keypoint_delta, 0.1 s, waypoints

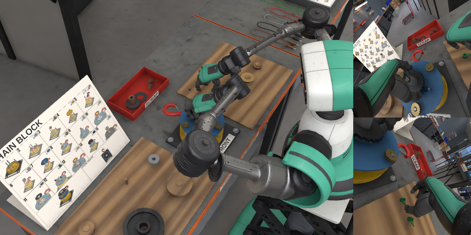R 119 1110 1055, 0 98 21, -100 -1 2, 22, tips 15 21 125, 16 73 125, 6 43 75, -10 40 66, -21 39 59. L 91 1054 869, -1 100 0, 96 0 -26, 59, tips 15 -8 124, 24 -82 125, 6 -82 125, -10 -43 56, -22 -42 51. Base. Camera 2048, 0 77 63, 100 0 0

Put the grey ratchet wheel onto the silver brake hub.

R501511497492501500508501500t500506499i500496500m500500500l500500500 L500500499487500506513499499t499500500i501500500m501500500r500500500l500500500 B500500500
